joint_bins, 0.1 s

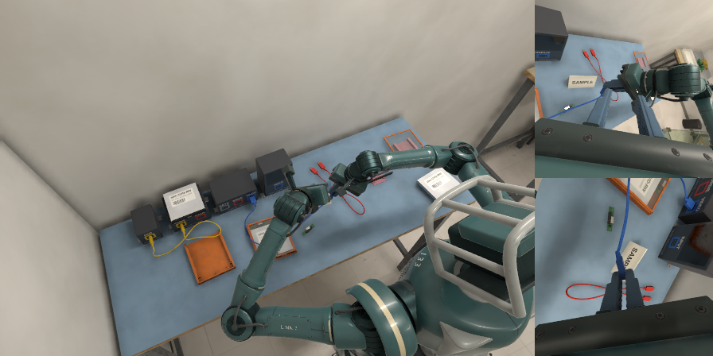R joints 83 14 -78 95 -107 82 -51, 476 60 167, 25 27 -93, 71 60 36, 8. L joints 60 61 -29 125 -83 72 37, 428 156 333, 43 -69 -59, -50 -72 48, 37. Torso joints 417. Base. Camera -18 480 1196, 52 -19 -83, -40 -92 -4

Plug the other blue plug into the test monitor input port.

126 136 137 137 124 125 122 0 133 118 123 121 129 130 133 85 131 128 128 128
